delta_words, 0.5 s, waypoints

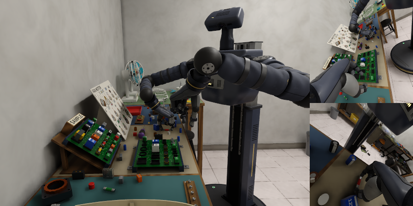R 54 386 1100, 0 100 0, 100 0 -8, 23, tips 15 21 124, 15 74 125, 6 44 74, -10 40 66, -22 40 59. L 102 208 659, 0 100 0, 47 0 -88, 15, tips 14 -26 124, 15 -68 126, 6 -43 74, -10 -40 66, -21 -39 59. Base. Camera 401, -1 21 98, 100 3 0

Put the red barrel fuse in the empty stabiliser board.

R left 1 down 1 tipaway 0 close 18t500508499i501490499m501500497r500500497l501500497 L near 1 open 1t500500500i500501500m500500500r500499499l500500500 B500500500
